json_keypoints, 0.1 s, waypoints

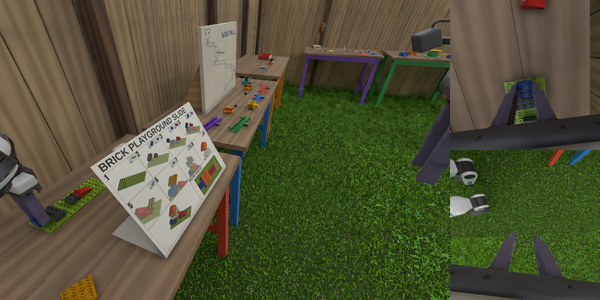R 480 -305 323, 0 0 -100, 91 -41 0, 38. L 506 601 36, 0 0 -100, 24 97 0, 30. Base. Camera 158 9 552, 83 9 -56, 11 -99 0
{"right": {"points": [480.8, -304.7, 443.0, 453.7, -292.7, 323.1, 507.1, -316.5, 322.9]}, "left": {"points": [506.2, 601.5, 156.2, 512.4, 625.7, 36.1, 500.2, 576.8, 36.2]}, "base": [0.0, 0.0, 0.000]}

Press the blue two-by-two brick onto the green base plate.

{"right": {"points": [480.9, -304.1, 443.3, 453.9, -292.7, 323.3, 507.6, -315.9, 323.3]}, "left": {"points": [508.9, 600.9, 153.2, 511.4, 610.4, 33.2, 506.5, 590.9, 33.2]}, "base": [-0.5, 0.0, 0.000]}
